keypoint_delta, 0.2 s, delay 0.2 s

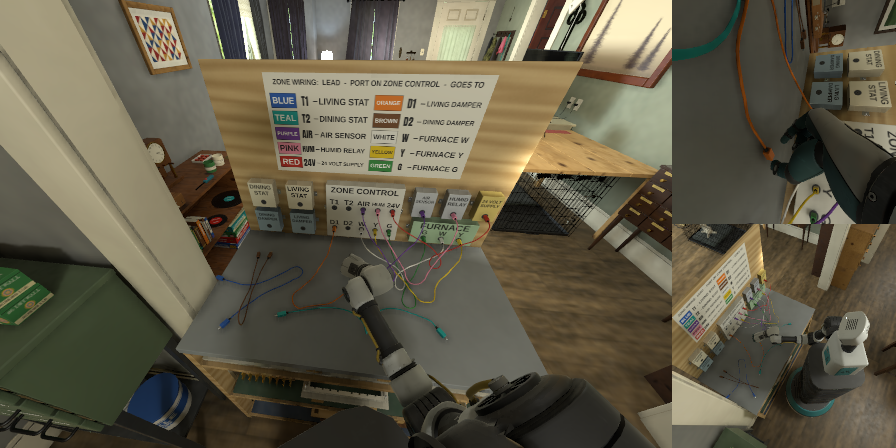R 76 669 546, 32 73 60, -89 0 46, 17, tips 15 24 125, 15 70 126, 7 43 74, -10 40 66, -21 39 60. Base. Head -25 39. Camera 1556, 0 63 78, 100 0 0

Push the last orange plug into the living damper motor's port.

R508522512498499502498499502t500500500i500500499m500500500r500500500l500500499 B500500500
